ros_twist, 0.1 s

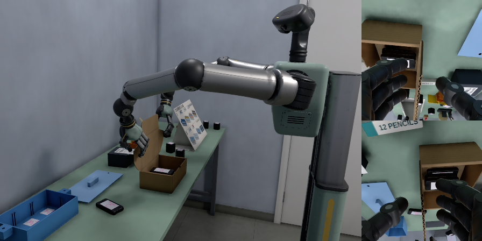R 675 -149 200, -1 48 -88, -100 -2 1, 36, tips 0 -27 145, 23 26 146, 0 26 146, -23 26 146. L 680 158 200, 1 -48 -88, 100 1 0, 36, tips 0 28 145, 23 -26 147, 0 -26 147, -23 -27 146. Base. Camera 177 1245 616, 26 -94 -23, -96 -28 3

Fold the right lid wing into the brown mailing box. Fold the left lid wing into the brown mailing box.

right_twist: {linear: {x: 0.003, y: 0.003, z: -0.012}, angular: {x: 0.00, y: 0.00, z: 0.00}}
right_gripper: {position: 0.032}
right_thumb: {thumb_x: 0.000, thumb_y: 0.000, thumb_z: 0.000}
right_index: {index_x: 0.000, index_y: 0.000, index_z: 0.000}
right_middle: {middle_x: 0.000, middle_y: 0.000, middle_z: 0.000}
right_ring: {ring_x: 0.000, ring_y: 0.000, ring_z: 0.000}
left_twist: {linear: {x: 0.004, y: -0.003, z: -0.008}, angular: {x: 0.00, y: 0.00, z: 0.00}}
left_gripper: {position: 0.032}
left_thumb: {thumb_x: 0.000, thumb_y: 0.000, thumb_z: 0.000}
left_index: {index_x: 0.000, index_y: 0.000, index_z: 0.000}
left_middle: {middle_x: 0.000, middle_y: 0.000, middle_z: 0.000}
left_ring: {ring_x: 0.000, ring_y: 0.000, ring_z: 0.000}
cmd_vel: {linear: {x: 0.000, y: 0.000}, angular: {z: 0.00}}
